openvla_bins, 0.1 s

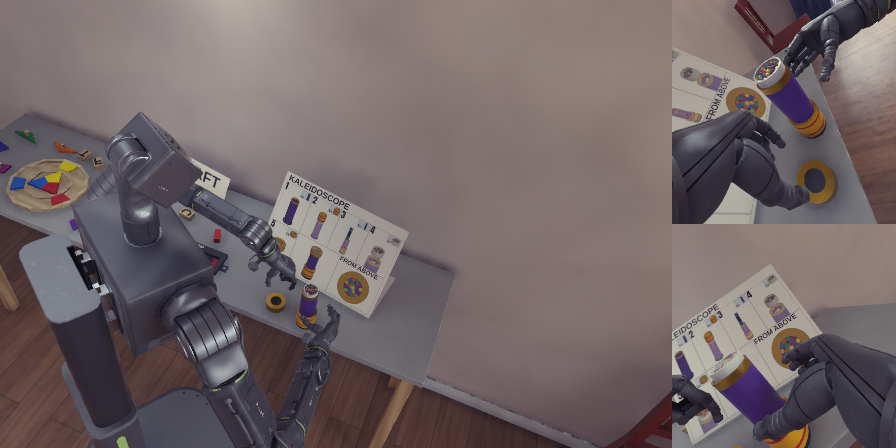R -54 251 1508, -46 -50 74, 89 -25 38, 72, tips 12 -3 105, 18 81 106, 3 81 106, -10 82 102, -23 82 89. L -162 179 1560, -24 73 65, -97 -17 -16, 34, tips 13 -7 104, 12 -71 105, 6 -36 62, -8 -34 55, -18 -33 50. Base. Camera 2128, 14 -68 -72

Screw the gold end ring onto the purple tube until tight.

128 128 128 128 128 128 229 128 128 128 128 128 128 128 128 128 128 128 128 128 128 128 127 129 130 129 128 130 110 128 128 128 128 128 128 128 128 128 128 128 128 128 128 128 128 128 128
